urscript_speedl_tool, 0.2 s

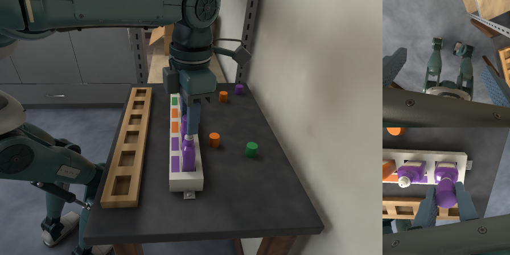R 3 268 368, 0 100 0, 33 0 -94, 27. L -421 -19 1006, 0 100 0, 83 0 -56, 110. Base. Camera 420, 2 60 80, 100 -3 0

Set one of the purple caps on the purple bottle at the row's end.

speedl(in_tool([0.000, 0.000, 0.054, 0.00, 0.00, 0.00]), a=5) # right
rq_move(212) # right
speedl(in_tool([0.000, 0.000, 0.000, 0.00, 0.00, 0.00]), a=5) # left
rq_move(0) # left
set_base([0.000, 0.000, 0.00])
